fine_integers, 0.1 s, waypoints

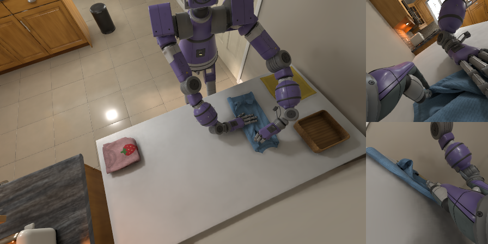R 401 199 760, -10 49 -87, -16 85 50, 30, tips 56 104 74, 27 143 97, 4 154 102, -17 145 98. L 540 240 831, 13 -28 -95, -37 88 -31, 0, tips 15 -40 123, 17 -55 125, 7 -45 63, -10 -43 56. Base. Camera 888 -149 1833, -47 -2 -88, 13 99 -9
40076,19932,75976,2845,-29720,-7931,2953,5550,10377,7420,2690,14303,9705,435,15358,10176,-1741,14487,9780,53957,24025,83131,-6024,29724,-4686,0,1546,-4043,12283,1660,-5544,12451,689,-4504,6311,-998,-4342,5557,0,0,0

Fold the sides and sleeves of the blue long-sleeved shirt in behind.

40192,19850,76006,2857,-29726,-7940,2898,5551,10372,7426,2697,14302,9704,441,15312,10211,-1733,14484,9785,53954,23972,83070,-6020,29715,-4684,0,1970,-7140,10626,2248,-2447,10608,686,-4511,6311,-997,-4350,5560,30,3,-4
